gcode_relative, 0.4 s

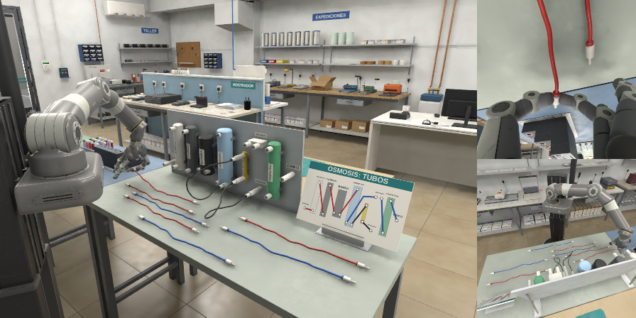R 283 754 57, -12 32 -94, -98 -20 5, 6, tips 0 -17 157, 30 108 169, 0 13 160, -30 96 176. Base. Camera 232 -1011 670, 33 89 -31, 94 -35 -1

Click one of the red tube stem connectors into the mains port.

G91 G1 X17.1 Y-13.8 Z40.3 A-0.6 B3.7 C-24.5 S0.0
M100 (index) 0.0 -9.4 4.9
M100 (middle) 0.0 -1.0 -1.8
M100 (ring) 0.0 -2.5 0.8
